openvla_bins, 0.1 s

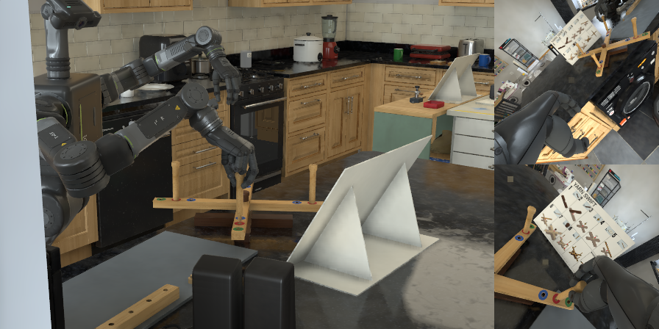R -18 40 1635, 5 97 25, 96 3 -28, 7, tips 15 36 124, 23 55 123, 5 60 126, -10 43 56, -22 42 51. L -75 -216 2293, -1 97 25, -64 -19 74, 49, tips 15 -15 124, 24 -79 125, 7 -79 126, -10 -40 66, -21 -39 59. Camera 625, 1 -97 -25

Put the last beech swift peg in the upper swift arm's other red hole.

128 129 129 128 128 128 0 128 128 128 128 128 128 128 128 128 128 128 128 128 128 128 128 128 128 128 128 128 132 128 128 128 128 128 128 128 128 128 128 128 128 128 128 128
